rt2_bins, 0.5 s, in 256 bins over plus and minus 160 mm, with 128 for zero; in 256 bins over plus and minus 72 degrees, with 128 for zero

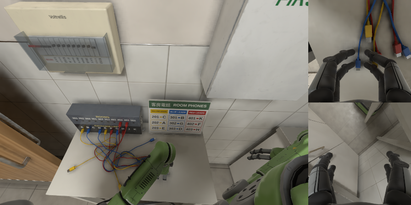R 242 -562 981, 0 0 -100, 77 64 0, 126, tips 18 -74 147, 18 74 147, -18 74 147, -18 -74 147. L 309 -71 865, 0 0 -100, 97 -23 0, 21, tips 19 18 147, 18 -19 147, -18 -19 146, -18 19 147. Base. Camera 110 -11 1650, 66 -7 -75, -11 -99 0

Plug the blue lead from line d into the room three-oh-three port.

0 128 128 128 128 128 128 0 128 128 128 128 128 128 128 128 128 128 128 128 128 128 122 128 128 128 236 128 123 128 128 133 128 128 132 128 128 123 128 128 128 128
